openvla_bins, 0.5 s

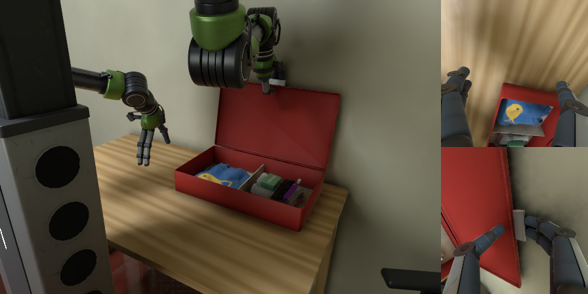R 180 -212 1023, 40 28 87, 32 -94 15, 33, tips 0 -25 145, 12 25 147, -12 25 147. L -210 12 1010, 2 90 44, 32 -42 85, 126, tips 0 80 143, 12 -79 143, -12 -80 143. Base. Camera 527, 2 -92 -39

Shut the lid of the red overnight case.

124 130 121 132 129 126 61 128 128 128 128 127 128 128 127 127 128 128 128 128 128 128 254 128 128 128 128 128 128 128 128 128 128 128 128
